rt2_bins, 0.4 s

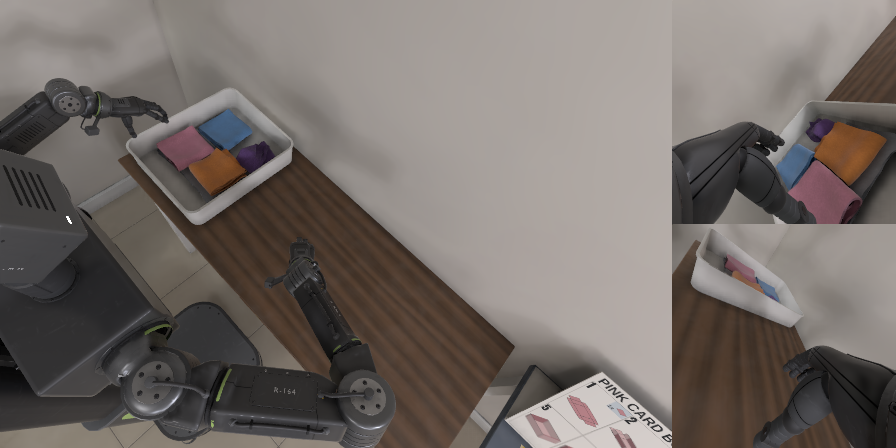R 431 -119 924, 5 5 -100, 66 75 7, 78, tips 12 -6 104, 18 85 105, 3 84 105, -10 85 102, -23 84 88. L 370 433 1022, 23 -6 -97, -94 25 -24, 81, tips 12 10 103, 18 -87 105, 3 -90 105, -11 -90 102, -23 -86 87. Base. Camera 188 -357 1828, 40 24 -89, 70 -70 13

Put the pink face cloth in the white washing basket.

1 128 128 128 128 128 128 11 128 128 128 128 128 128 128 128 128 128 128 128 128 128 128 128 128 128 128 128 128 1 128 128 128 128 128 128 128 128 128 128 128 128 128 128 128 128 128 128
